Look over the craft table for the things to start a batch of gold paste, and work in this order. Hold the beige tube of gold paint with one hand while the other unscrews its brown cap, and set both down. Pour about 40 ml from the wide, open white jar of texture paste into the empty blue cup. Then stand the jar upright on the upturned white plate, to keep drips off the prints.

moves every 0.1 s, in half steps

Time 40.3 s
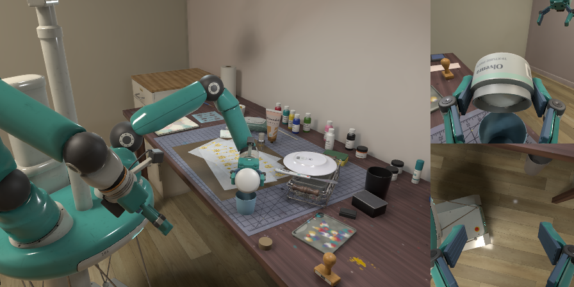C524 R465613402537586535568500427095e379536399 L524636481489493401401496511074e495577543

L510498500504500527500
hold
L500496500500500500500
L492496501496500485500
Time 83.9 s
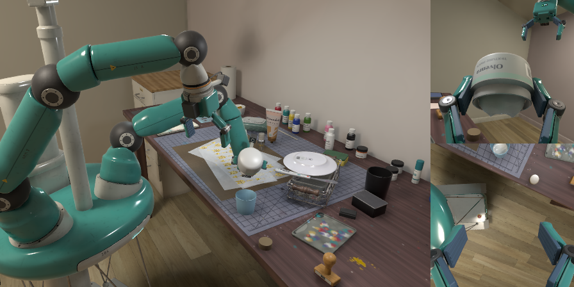C524 R494584442514597520582500443095e417544423 L526622486496450413402487512074e498585543

L494496501498500488500
L488496502496500473500
L484498502495500467500
L484498502495500467500
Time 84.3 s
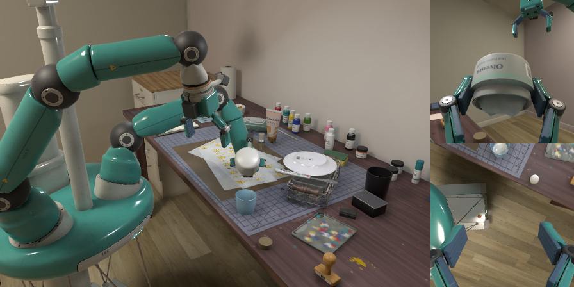C524 R495584442514597520582500443095e417544423 L523622486487450415401506512074e499587542

L490498500497500479500
hold
L504496501502500512500
L510496500504500527500
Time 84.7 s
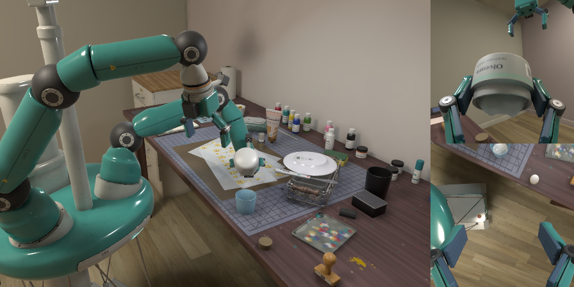C524 R495584442514597520582500443095e417544423 L523622486487450414401506512074e499587542

L514496500505500535500
L514496498503500533500
L508498499501500520500
L500498500499500504500
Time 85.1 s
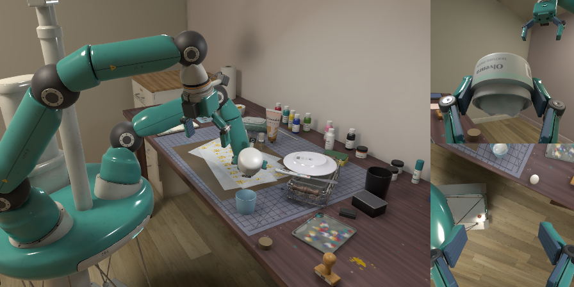C524 R495584442514597520582500443095e417544423 L526622486496450413402487512074e498586543

L494496501498498488500
L488496502498500473500
L484498502497500465500
L484498502495500467500
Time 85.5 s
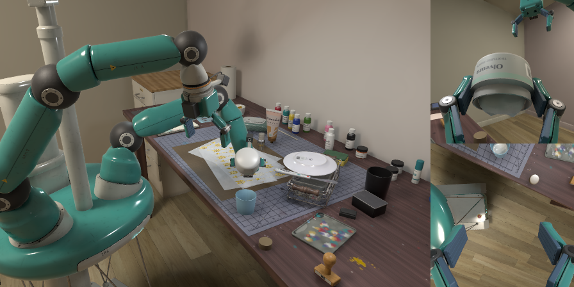C524 R495584442514597520582500443095e417544423 L523622486487450414401507511074e499586542

L490496502497500479500
L498496502499500494500
L506496499502500512500
L510496498502500525500
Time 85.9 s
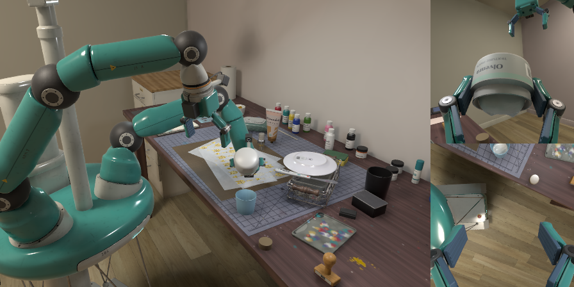C524 R495584442514597520582500443095e417544423 L524622486487450414401506511074e499587542

L506496499501500520500
L502496502501500508500
hold
hold
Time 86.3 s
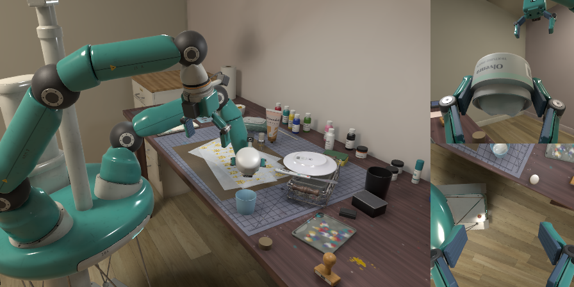C524 R495584442514597520582500443095e417544423 L524622486490450414401500511074e499586542

L498498500
hold
hold
hold
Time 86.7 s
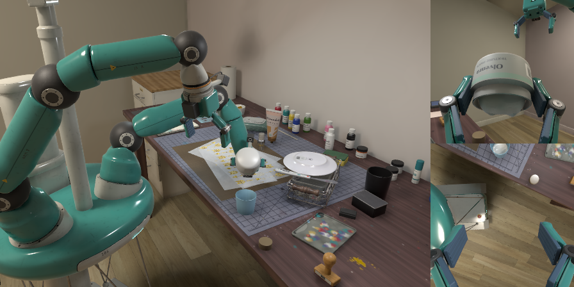C524 R495584442514597520582500443095e417544423 L524622486490450414401500511074e499586542

hold
hold
hold
hold
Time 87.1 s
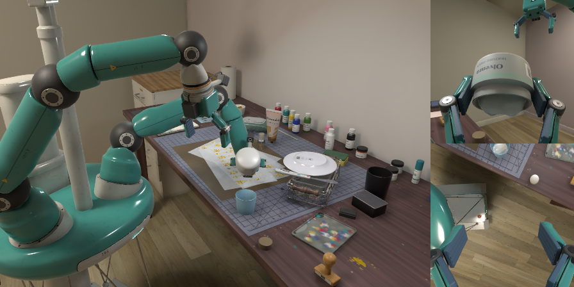C524 R495584442514597520582500443095e417544423 L524622486490450414401500511074e499586542

L506496499502500514500
L510498500502500527500
L508498499501500520500
L500498500501500506500
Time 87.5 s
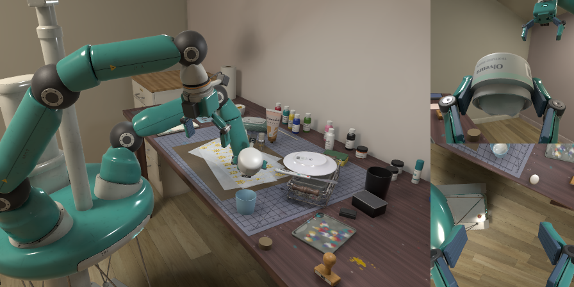C524 R494584442514597520582500443095e417544423 L526622486496450414401487512074e498586543

L494496501500500486500
L488496502496500471500
L484496502495500467500
L486498502495500469500
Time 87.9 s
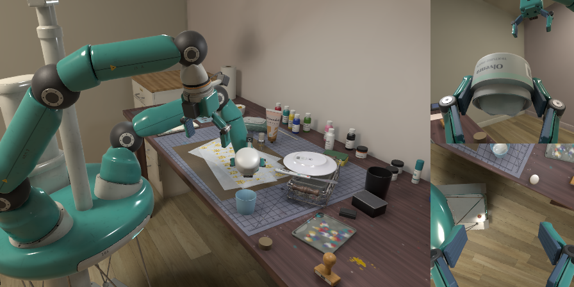C524 R495584442514597520582500443095e417544423 L523622486487450415401506511074e499586542

L490498502497500479500
L496498501499500494500
L504496499502500512500
L510496498504500527500
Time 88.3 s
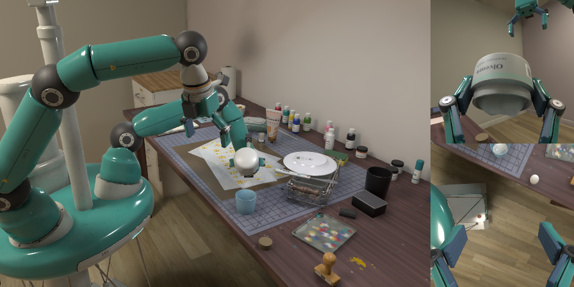C524 R495584442514597520582500443095e417544423 L523622486487450414401506512074e499587542

L514496498505500533500
L514496500503500533500
L508498501501500520500
hold
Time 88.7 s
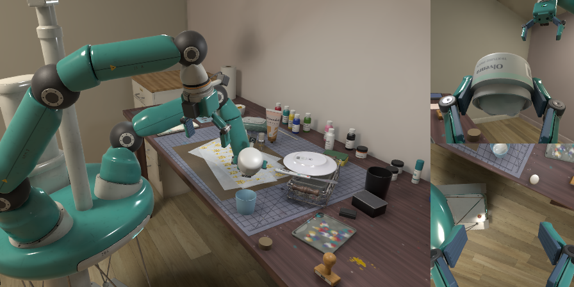C524 R495584442514597520582500443095e417544423 L526622486496450413401488512074e498585543

L494498501498500488500
L488496502496500471500
L484496502497500465500
L484496502497500467500
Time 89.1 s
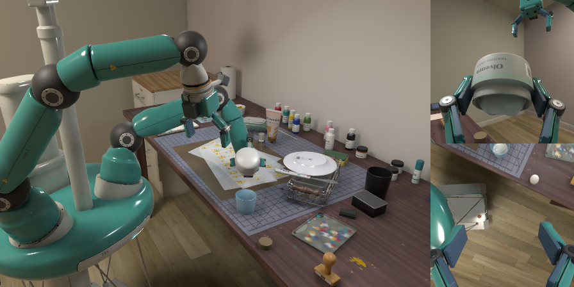C524 R495584442514597520582500443095e417544423 L523622486487450414401507511074e499586542

L490496500497500479500
L496498499499500496500
L504498499502500514500
L510496500502500527500
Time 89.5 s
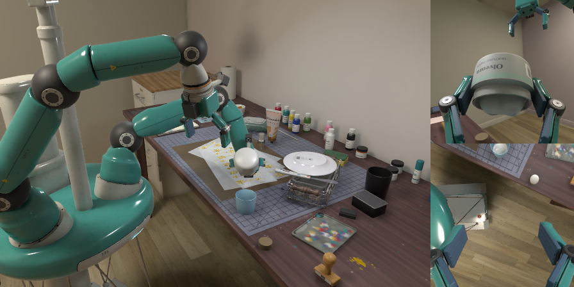C524 R495584442514597520582500443095e417544423 L523622486487450414401506512074e499587542

L514496500503500533500
L514498500503500533500
L508498499503500521500
L500496500501500504500
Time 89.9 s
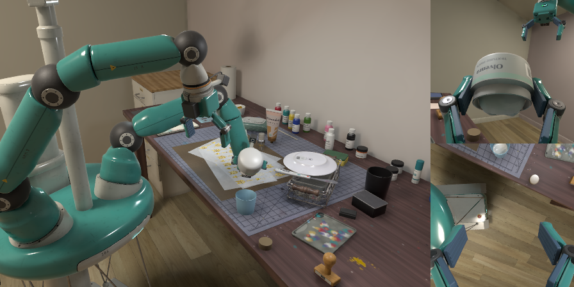C524 R495584442514597520582500443095e417544423 L526622486496450413401487512074e498586543

L494496501498500486500
L488496502496500473500
L484498502495500467500
L486498502497500467500
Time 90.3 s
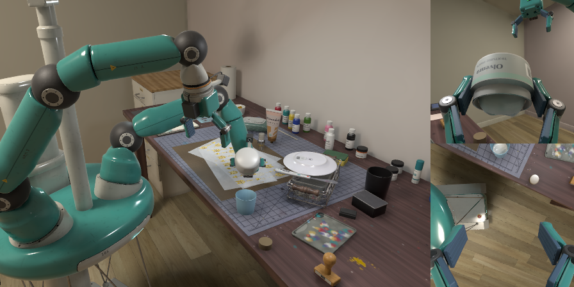C524 R495584442514597520582500443095e417544423 L523622486487450415401507512074e499587542

L490496502497500479500
L496496501499500494500
L504496499502500512500
L510496498504500527500
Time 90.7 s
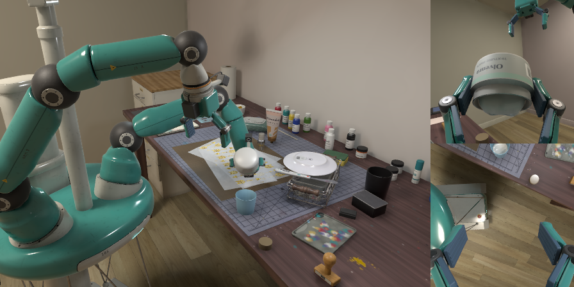C524 R495584442514597520582500443095e417544423 L524622486487450414401506512074e499587542

L514498500503500535500
L514498500503500533500
L508498499503500521500
L500496500501500504500
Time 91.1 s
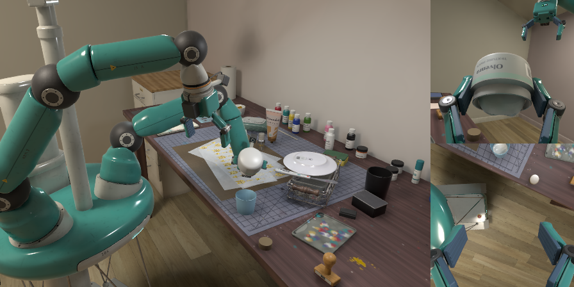C524 R495584442514597520582500443095e417544423 L526622486496450413402487512074e498585543

L494496501498500488500
L488496502496500473500
L484498502495500467500
L486498502495500467500
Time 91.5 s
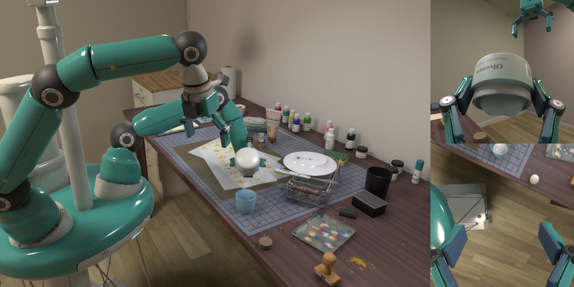C524 R495584442514597520582500443095e417544423 L523622486487450415401506512074e499586542

L490498502497500479500
L496496501
L504496499502500512500
L510496498504500527500
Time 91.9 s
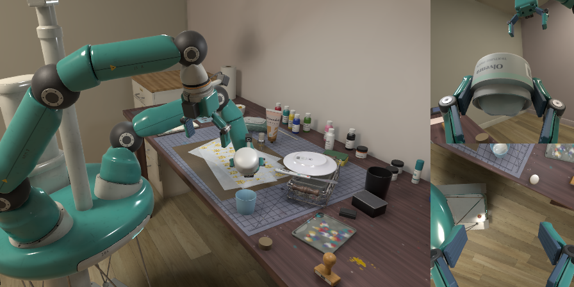C524 R495584442514597520582500443095e417544423 L523622486487450414401506512074e499587542

L514498498503500535500
L514496500503500533500
L508496501503500521500
L500498500501500504500
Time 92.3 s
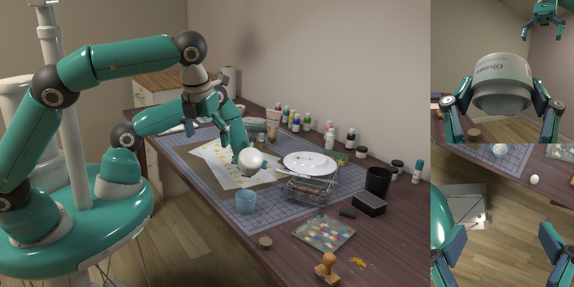C524 R494584442514597520582500443095e417544423 L526622486496450413401487512074e498585543

L494498501498500488500
L488496502496500473500
L484496502495500467500
L484498502497500467500
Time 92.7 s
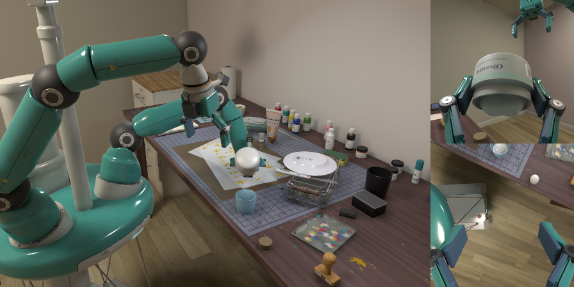C524 R495584442514597520582500443095e417544423 L523622486487450415401506512074e499586542

L490498500497500479500
L498496502499500494500
L504496501502500512500
L510496500502500525500
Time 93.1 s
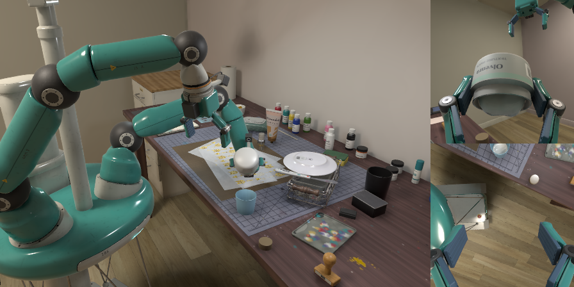C524 R495584442514597520582500443095e417544423 L523622486487450414401506512074e499587542

L508496499501500520500
L502496500501500508500
hold
hold
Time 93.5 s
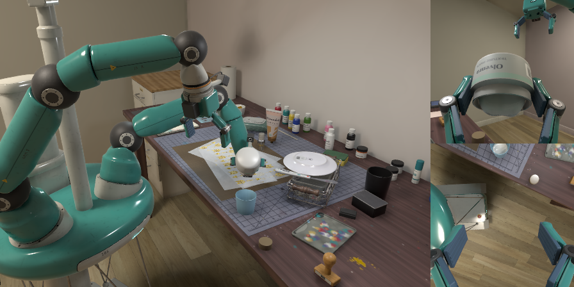C524 R495584442514597520582500443095e417544423 L524622486490450414401500512074e499586542

hold
L500498500
hold
hold
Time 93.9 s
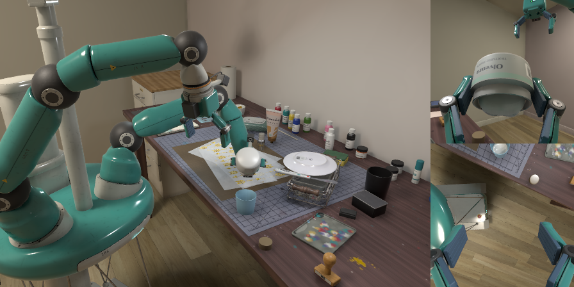C524 R495584442514597520582500443095e417544423 L524622486490450414401500512074e499586542

hold
hold
L504498499502500514500
L510498500502500525500
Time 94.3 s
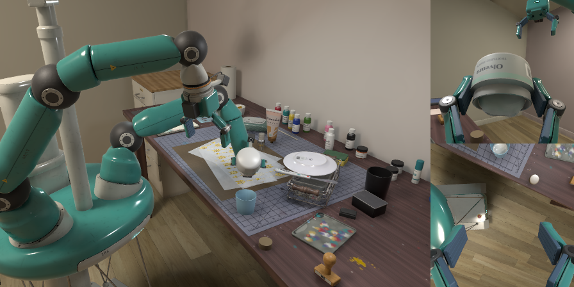C524 R495584442514597520582500443095e417544423 L525622486493450414401493512074e499586542

L508496501501500520500
L500496500501500506500
L494496501500500488500
L488498502496500471500
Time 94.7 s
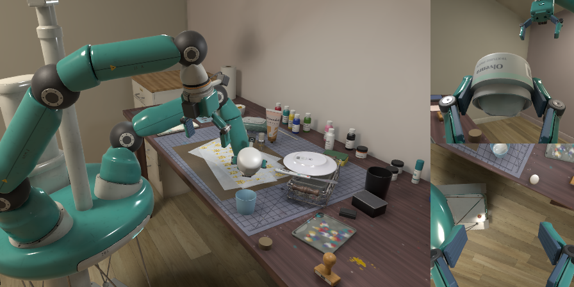C524 R494584442514597520582500443095e417544423 L525622486493450414401494512074e498585543

L484498502495500465500
L486498502495500467500
L490496500497500479500
L496496499499500496500
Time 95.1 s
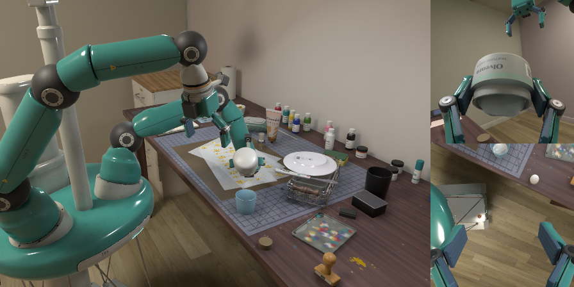C524 R495584442514597520582500443095e417544423 L523622486483450415402513512074e499587542

L504496501502500514500
L512496500504500527500
L514498500505500533500
L512498498503500533500
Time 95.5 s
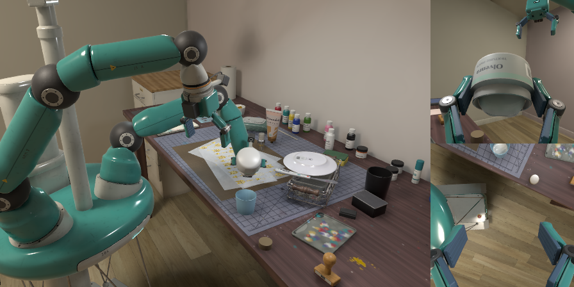C524 R495584442514597520582500443095e417544423 L525622486493450414401493512074e499586542

L508498499501500520500
L502498500501500504500
L494496501498500486500
L486496502496500473500
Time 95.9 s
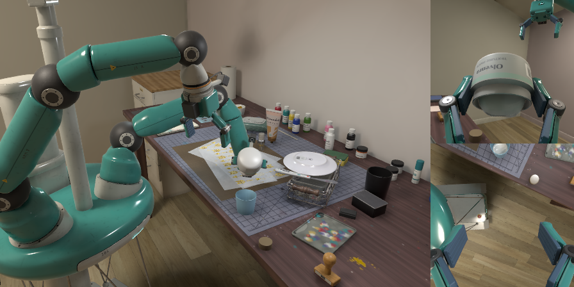C524 R495584442514597520582500443095e417544423 L525622486493450414401494512074e498586542

L484496502495500467500
L486498502497500467500
L490498502497500479500
L496496501499500496500
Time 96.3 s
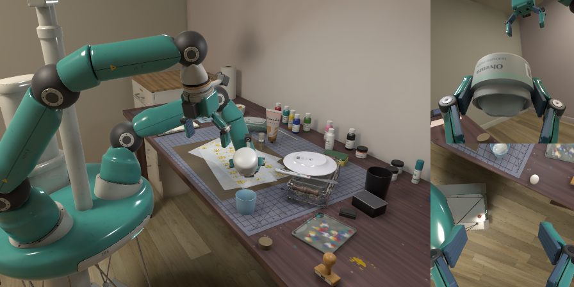C524 R495584442514597520582500443095e417544423 L523622486484450415401513512074e499587542

L504496499502500512500
L510496498504500527500
L514496500503500533500
L514496500503500533500
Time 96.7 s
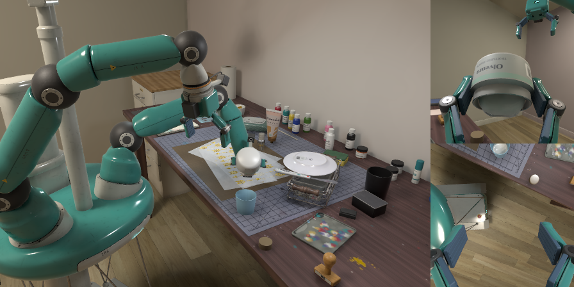C524 R495584442514597520582500443095e417544423 L525622486493450414401494512074e499586542

L508498499503500521500
L500498500501500506500
L494498501498500488500
L488496502496500473500
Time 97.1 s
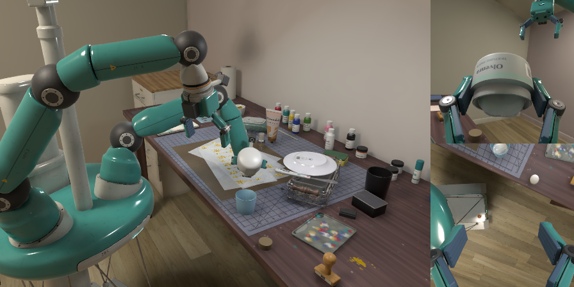C524 R495584442514597520582500443095e417544423 L525622486493450414401494512074e498586543

L484496502495500465500
L484498502495500467500
L490498502497500479500
L498498502499500494500
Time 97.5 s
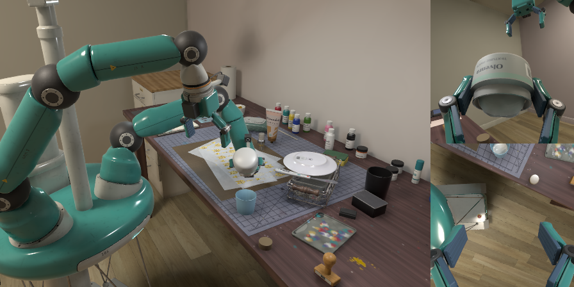C524 R495584442514597520582500443095e417544423 L523622486484450415401513512074e499587542

L506496499502500512500
L510496498504500527500
L512496500505500535500
L512496500503500533500
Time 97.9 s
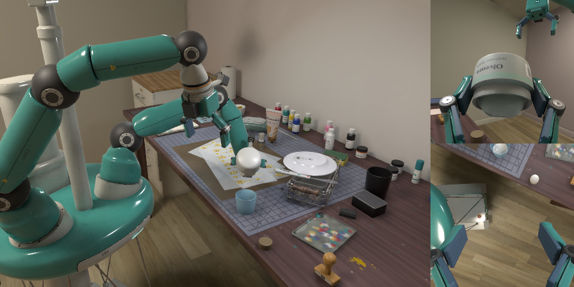C524 R495584442514597520582500443095e417544423 L525622486493450414401493512074e499586542

L508498499501500520500
L502498500501500504500
L494496501498498488500
L488496502496500473500
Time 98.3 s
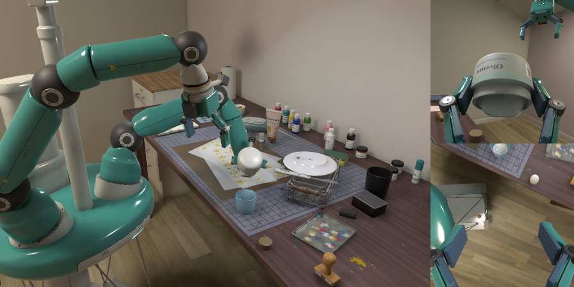C524 R495584442514597520582500443095e417544423 L525622486493450414401494511074e498585543

L484498502495500467500
L486498502497500467500
L490496500497500479500
L496496501499500494500
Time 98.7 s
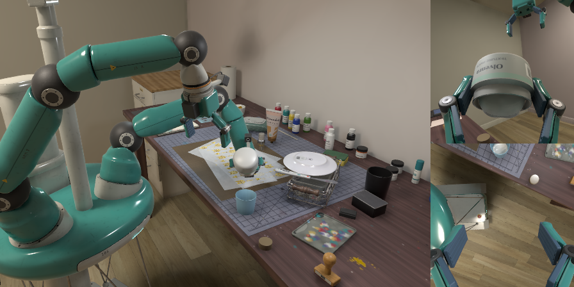C524 R494584442514597520582500443095e417544423 L523622486484450415401512511074e499587542

L504496501502500512500
L510496500504500527500
L512498498503500533500
L512498498503500533500
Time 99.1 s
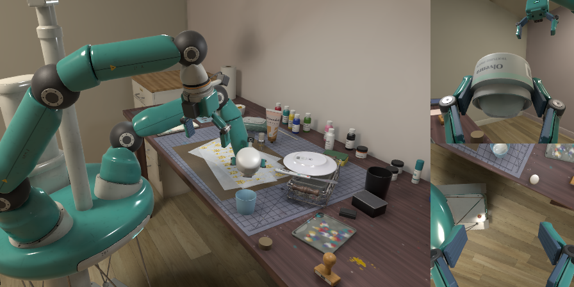C524 R494584442514597520582500443095e417544423 L525622486493450414401494512074e499586542

L508498499503500521500
L502496500501500506500
L493496503498500488500
L488496502496500471500
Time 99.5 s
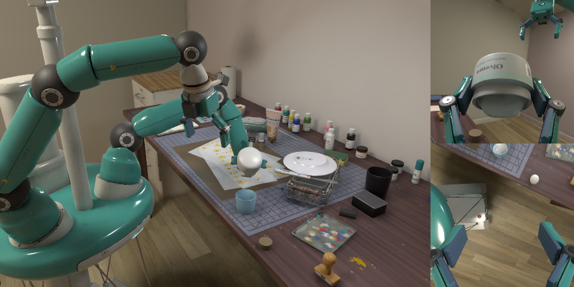C524 R495584442514597520582500443095e417544423 L525622486493450414401494511074e498585543

L484498502495500465500
L486498502495500467500
L490498502497500479500
L496496499501500496500
